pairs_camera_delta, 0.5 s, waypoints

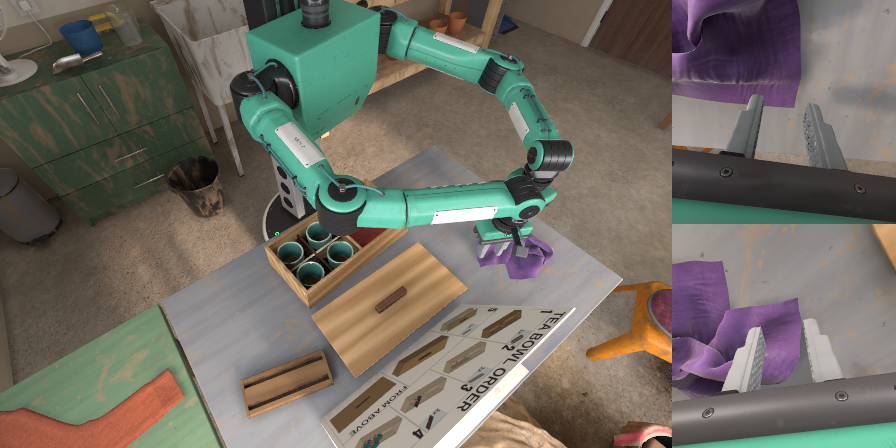R 393 70 874, 5 60 80, -99 13 -3, 34. L 499 -31 954, 3 61 79, -52 -67 53, 35. Base. Camera 800, -3 -60 -80

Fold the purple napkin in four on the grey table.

R: position x=-2 y=+25 z=+28 rotation rx=-0.2 ry=+0.1 rz=-0.1 | L: position x=-1 y=+23 z=+29 rotation rx=+0.0 ry=+0.5 rz=+0.6 | base forward=+0 left=-1 turn_left=+0.0
